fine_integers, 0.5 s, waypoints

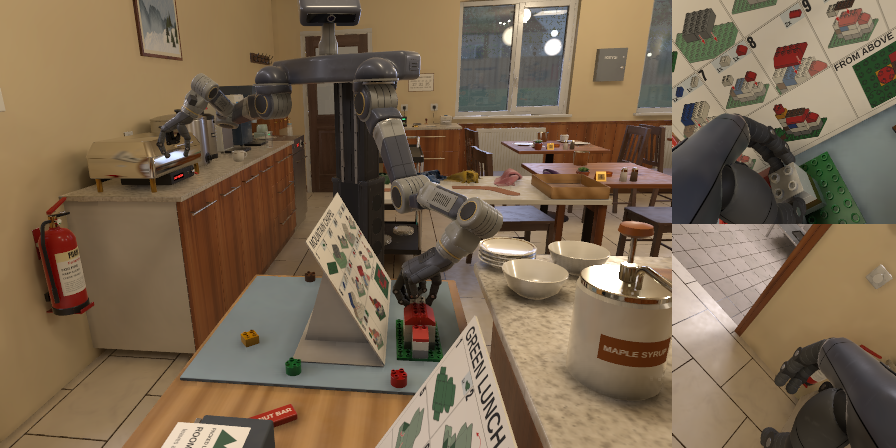R 358 -396 360, 0 0 -100, 72 -69 0, 42, tips 14 18 124, 23 75 125, 6 75 125, -10 40 66, -21 39 60. L 369 513 90, -10 -7 -99, -55 84 0, 32, tips 15 -23 124, 24 -70 125, 7 -71 125, -10 -43 56, -22 -42 51. Base. Camera 1193 949 548, -75 -60 -29, -62 78 -3
35762,-39557,35957,-28882,-12271,5,4215,1445,1817,12388,2323,7519,12490,626,7546,12497,-1002,4006,6607,-2109,3900,5973,36934,51252,9028,8597,-28956,591,3193,1538,-2345,12413,2352,-7023,12541,749,-7054,12488,-1025,-4315,5606,-2202,-4216,5073,0,0,0

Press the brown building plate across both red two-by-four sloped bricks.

35752,-39554,35944,-29006,-12177,30,4264,1406,1861,12393,2319,7568,12488,623,7550,12493,-1008,4000,6581,-2078,3905,5983,36934,51204,12768,8471,-29028,635,4223,1538,-1743,12414,2353,-7532,12542,691,-7563,12489,-1020,-4065,6264,-2113,-3969,5658,49,8,6
